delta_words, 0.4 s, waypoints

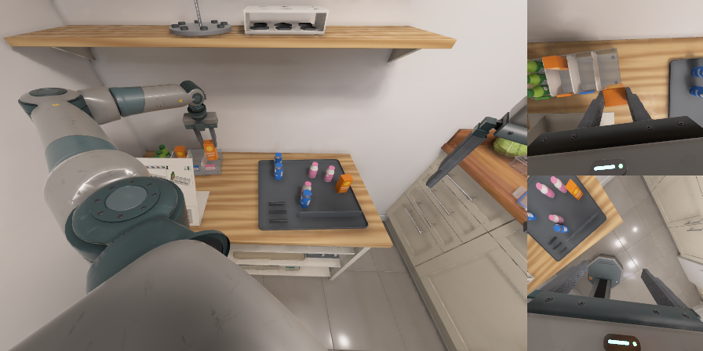R 389 263 183, 0 100 0, 71 0 -71, 128. L -261 516 685, -2 99 17, 100 0 10, 47. Base. Head 45 47. Camera 720, 0 73 68, 100 0 0

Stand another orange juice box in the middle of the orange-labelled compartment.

R right 0 tipaway 0 L left 167 down 4 away 42 tipaway 1 cw 1 close 10 B500500500 E499500
